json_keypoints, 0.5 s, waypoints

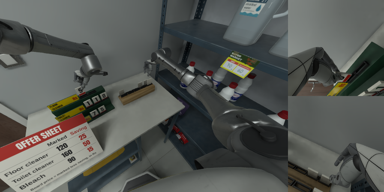R 829 -287 141, -7 25 -97, 97 25 0, 17, tips 15 27 134, 16 75 135, 7 46 80, -11 43 71. L 728 195 209, -13 49 -87, -92 -38 -8, 0, tips 17 -41 134, 18 -57 136, 7 -49 67, -11 -47 60. Base. Camera 134 -27 657, 64 -22 -73, -32 -95 0
{"right": {"points": [837.0, -317.6, 257.3, 811.0, -292.1, 141.4, 847.0, -282.8, 141.3], "thumb": [14.7, 27.2, 133.9], "index": [16.3, 74.8, 135.3], "middle": [6.7, 46.4, 79.9], "ring": [-10.6, 43.4, 71.0]}, "left": {"points": [743.0, 136.4, 312.8, 718.8, 190.9, 208.2, 737.2, 198.5, 209.8], "thumb": [17.0, -41.2, 134.0], "index": [18.3, -56.8, 135.7], "middle": [7.2, -48.8, 67.4], "ring": [-10.6, -47.0, 60.3]}, "base": [0.0, 0.0, 0.000]}

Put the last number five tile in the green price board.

{"right": {"points": [837.2, -317.1, 257.4, 811.3, -291.7, 141.5, 847.0, -282.5, 141.4], "thumb": [14.3, 27.0, 133.9], "index": [16.1, 74.3, 135.2], "middle": [6.7, 46.6, 80.3], "ring": [-10.7, 43.0, 71.0]}, "left": {"points": [741.2, 141.8, 310.5, 719.9, 192.3, 203.2, 739.1, 198.0, 204.0], "thumb": [23.0, -71.2, 120.0], "index": [23.4, -28.7, 121.7], "middle": [7.2, -48.0, 67.5], "ring": [-10.6, -47.1, 60.3]}}
